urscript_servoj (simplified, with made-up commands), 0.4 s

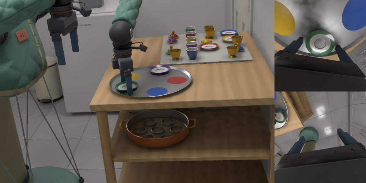R joints 106 82 -82 130 -73 107 -129, 513 -432 242, 0 0 -100, 0 -100 0, 110. L joints 109 11 -113 110 102 -66 116, 609 -154 19, -1 1 -100, 41 -91 -1, 110. Torso joints 577. Base. Camera 973 -1500 594, -21 89 -40, 98 19 -9
right: servoj([1.8517, 1.4289, -1.4279, 2.2719, -1.2702, 1.8628, -2.2519])
right: rq_move(0)
left: servoj([1.9016, 0.1885, -1.9730, 1.9116, 1.7839, -1.1586, 2.0297])
left: rq_move(0)
set_torso([0.577])
set_base([0.000, 0.000, 0.0000])

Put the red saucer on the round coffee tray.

right: servoj([1.8516, 1.4288, -1.4280, 2.2736, -1.2706, 1.8622, -2.2507])
left: servoj([1.9350, 0.2336, -1.9542, 1.9233, 1.8133, -1.1830, 1.9664])
set_base([0.000, 0.000, 0.0004])
